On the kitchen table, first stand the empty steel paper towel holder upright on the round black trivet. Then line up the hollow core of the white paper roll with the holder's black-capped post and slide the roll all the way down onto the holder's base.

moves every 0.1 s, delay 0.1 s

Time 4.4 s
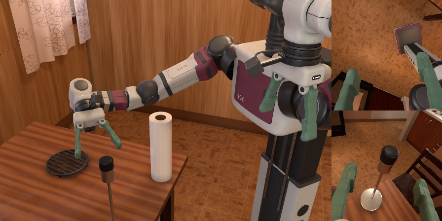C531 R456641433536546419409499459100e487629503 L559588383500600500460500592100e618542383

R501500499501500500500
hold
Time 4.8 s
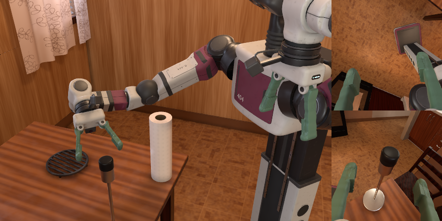C531 R456641432536547420409500459100e487629503 L559588383500600500460500592100e618542383

R504505491
R508509484
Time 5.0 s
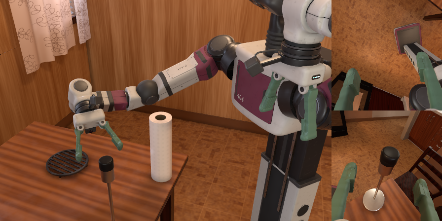C531 R457642431537547420409500459100e488630501 L559588383500600500460500592100e618542383

R511513477
R512515474
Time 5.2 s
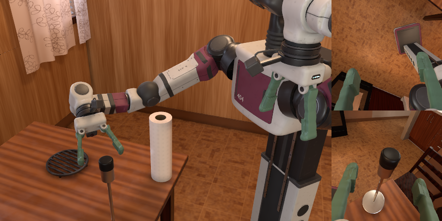C531 R459644427537547420409500459089e489631498 L559588383500600500460500592100e618543383

R512514475
R509510482
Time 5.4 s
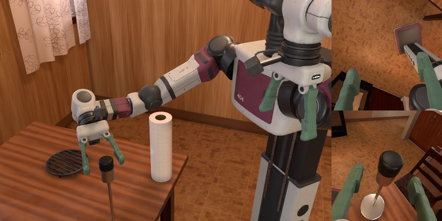C531 R462648420537547420409500459071e491632495 L559588383500600500460500592100e618543383

R506506489
hold
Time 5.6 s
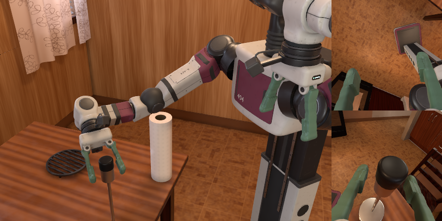C531 R463650417537547420409500459065e492633493 L559588383500600500460500592100e618542383

R500501500
R499500501499500500460
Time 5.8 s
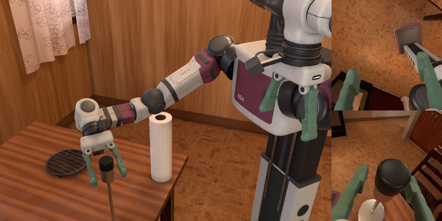C531 R464650416537547420409500459065e492633493 L559588383500600500460500592100e618542383

R500500500499500500460
R500500500500500500460
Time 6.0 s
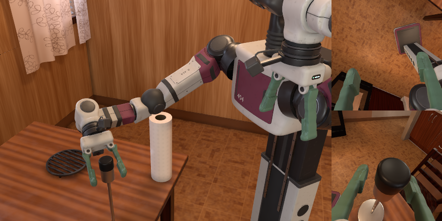C531 R464650416537546419409500459065e492633493 L559588383500600500460500592100e618542383

hold
R500500500500500500460
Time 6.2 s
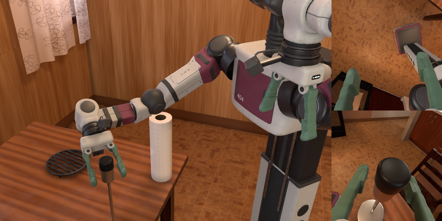C531 R464650416537547419409500459059e492633493 L559588383500600500460500592100e618542383

R500500500500500500460
R500500500500500500460
